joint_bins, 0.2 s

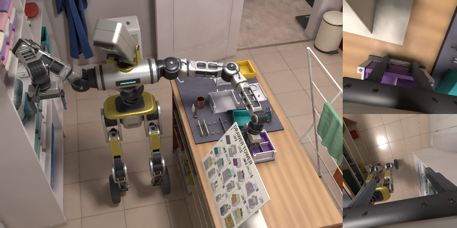R joints 2 136 25 94 -40 105 -159, 322 -336 457, 0 0 -100, 0 -100 0, 110. L joints 70 81 -84 72 101 -78 -100, 384 543 60, 0 -17 -99, -100 -2 1, 53. Torso joints 460. Base. Camera 1463 -46 1547, -67 13 -73, 19 98 -1

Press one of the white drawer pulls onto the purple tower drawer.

128 128 128 128 128 128 128 255 128 128 128 129 128 128 129 101 128 128 128 128
